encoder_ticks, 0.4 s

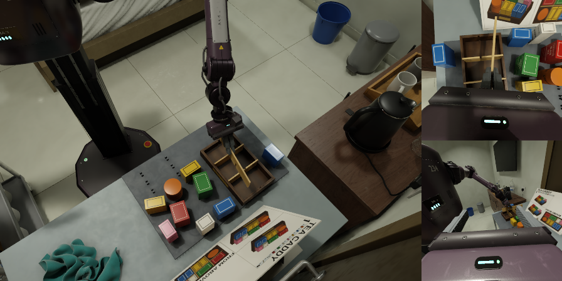R joints 37 96 -55 136 -3 52 -104, 319 -97 477, -8 99 -7, 99 8 -11, 110. L joints 73 93 -115 105 -16 -17 -80, 434 489 142, 54 9 -84, 17 -99 1, 4. Torso joints 896. Base. Camera 845 272 1015, -46 16 -87, 29 96 2
2473,3146,1419,3599,2018,2643,865,110,2878,3105,743,3239,1864,1857,1141,4,896,0,0,2048

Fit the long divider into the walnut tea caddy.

2473,3147,1418,3600,2019,2643,865,110,2847,3050,728,3173,1888,1809,1259,0,897,0,0,2048
